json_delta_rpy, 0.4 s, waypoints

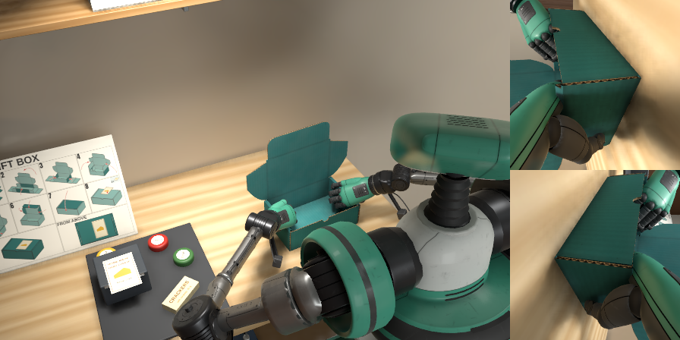R 520 -119 884, 71 0 -70, 0 100 0, 4, tips 14 38 124, 20 57 123, 5 58 124, -12 59 121, -28 59 110. L 518 103 890, 72 1 -69, -2 100 0, 11, tips 12 -34 123, 21 -60 124, 4 -59 124, -12 -58 121, -27 -60 109. Base. Camera -448 554 1912, 73 -30 -61, -41 -91 -4

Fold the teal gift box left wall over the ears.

{"right": {"position": {"x": 0.8, "y": -1.2, "z": -10.9}, "rotation": {"roll": 0.1, "pitch": -1.5, "yaw": 0.6}, "grip": 0.00, "thumb": {"thumb_x": 3.8, "thumb_y": 22.8, "thumb_z": -9.9}, "index": {"index_x": 0.5, "index_y": -6.2, "index_z": -2.2}, "middle": {"middle_x": -0.6, "middle_y": -4.5, "middle_z": -1.3}, "ring": {"ring_x": 0.2, "ring_y": -1.7, "ring_z": -0.5}, "little": {"little_x": 0.1, "little_y": -0.1, "little_z": 0.0}}, "left": {"position": {"x": 2.6, "y": 0.6, "z": -20.8}, "rotation": {"roll": 0.3, "pitch": -0.6, "yaw": -1.0}, "grip": 0.00, "thumb": {"thumb_x": 4.0, "thumb_y": -8.1, "thumb_z": -2.3}, "index": {"index_x": 0.0, "index_y": 3.6, "index_z": -1.0}, "middle": {"middle_x": 0.9, "middle_y": 0.4, "middle_z": 0.0}, "ring": {"ring_x": 0.0, "ring_y": -0.6, "ring_z": 0.0}, "little": {"little_x": 0.1, "little_y": -0.8, "little_z": 0.0}}}
